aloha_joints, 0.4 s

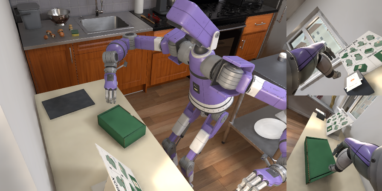R joints 93 65 -69 109 97 -55 -20, 487 -178 1018, 5 8 -100, 51 86 9, 37, tips 15 21 125, 21 72 125, 4 73 125, -12 73 122. L joints 127 123 -119 99 18 31 56, 380 557 1058, 80 -6 -60, -59 10 -80, 53, tips 15 -13 125, 21 -80 126, 4 -81 125, -12 -81 122. Torso joints 457. Base. Camera 924 686 1772, -47 -64 -60, -83 56 5
[2.217, 2.143, -2.076, 1.719, 0.307, 0.543, 0.977, 0.55, 0.015, -0.013, 0.125, 0.021, -0.080, 0.126, 0.004, -0.081, 0.125, -0.012, -0.081, 0.122, 1.625, 1.131, -1.209, 1.908, 1.686, -0.962, -0.358, 0.38, 0.015, 0.021, 0.125, 0.021, 0.072, 0.125, 0.004, 0.073, 0.125, -0.012, 0.073, 0.122, 0.457, 0.000, 0.000, 0.000]

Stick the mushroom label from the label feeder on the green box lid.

[2.299, 2.199, -2.163, 1.674, 0.228, 0.610, 1.028, 0.55, 0.015, -0.012, 0.125, 0.021, -0.080, 0.126, 0.004, -0.081, 0.125, -0.012, -0.081, 0.122, 1.600, 1.125, -1.206, 1.900, 1.680, -0.956, -0.365, 0.38, 0.015, 0.022, 0.124, 0.021, 0.072, 0.125, 0.004, 0.073, 0.125, -0.012, 0.073, 0.122, 0.462, 0.000, 0.000, 0.000]
